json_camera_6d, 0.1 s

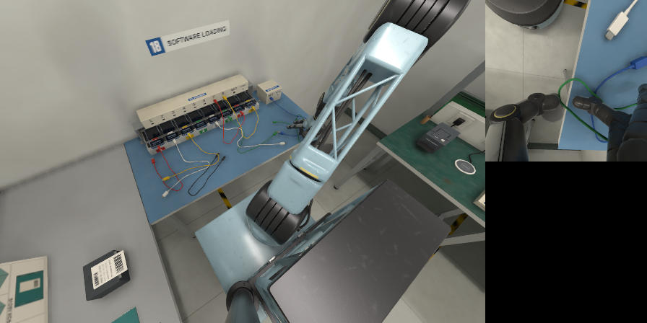R 381 -134 1038, -4 48 88, -63 -70 35, 20, tips 0 -23 158, 30 125 157, 0 21 160, -30 125 157. Base. Camera 1631, 0 -53 -85
{"arm": {"position": [0.381, -0.134, 1.038], "rotation": [-0.778, 0.535, -0.330, -0.627, -0.697, 0.349], "gripper": 0.020, "thumb": [0.000, -0.023, 0.158], "index": [0.030, 0.125, 0.157], "middle": [0.000, 0.021, 0.160], "ring": [-0.030, 0.125, 0.157]}, "base": [0.000, 0.000, 0.000]}

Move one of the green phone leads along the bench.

{"arm": {"position": [0.380, -0.147, 1.018], "rotation": [-0.778, 0.535, -0.329, -0.627, -0.697, 0.349], "gripper": 0.020, "thumb": [0.000, -0.023, 0.158], "index": [0.030, 0.124, 0.157], "middle": [0.000, 0.020, 0.160], "ring": [-0.030, 0.125, 0.157]}, "base": [0.000, 0.000, 0.000]}
